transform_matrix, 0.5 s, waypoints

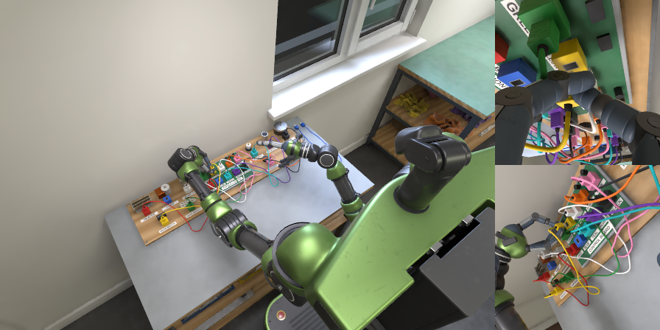R 563 -69 1026, 68 37 -63, -45 -47 -76, 126, tips 0 -75 146, 12 74 146, -12 74 146. L 755 130 881, -9 -47 -88, 90 -42 13, 0, tips 0 4 141, 12 5 141, -12 -19 148. Base. Camera -51 446 1995, 51 -33 -79, -56 -83 -2
right matrix: 0.576 -0.447 0.684 0.563 -0.803 -0.467 0.371 -0.069 0.154 -0.763 -0.628 1.026; gripper: 0.126; thumb: 0.000 -0.075 0.146; index: 0.012 0.074 0.146; middle: -0.012 0.074 0.146
left matrix: 0.427 0.900 -0.091 0.755 0.781 -0.417 -0.465 0.130 -0.457 0.128 -0.880 0.881; gripper: 0.000; thumb: 0.000 0.004 0.141; index: 0.012 0.005 0.141; middle: -0.012 -0.019 0.148
base: 0.000 0.000 0.000

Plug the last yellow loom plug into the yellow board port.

right thumb: 0.000 -0.075 0.145
left matrix: 0.428 0.900 -0.088 0.758 0.781 -0.417 -0.466 0.132 -0.456 0.130 -0.880 0.882; thumb: 0.000 -0.025 0.121; index: 0.012 0.021 0.130; middle: -0.012 0.017 0.129
